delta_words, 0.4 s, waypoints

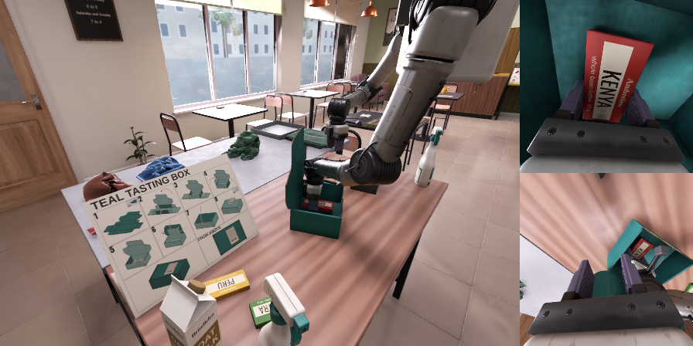R 324 370 1012, 0 100 0, 35 0 -94, 45. L 223 580 878, 5 100 -2, -34 0 -94, 62. Base. Camera 613, -1 44 90, 100 3 0

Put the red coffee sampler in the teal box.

L down 14 tipaway 0 open 15 B500500500
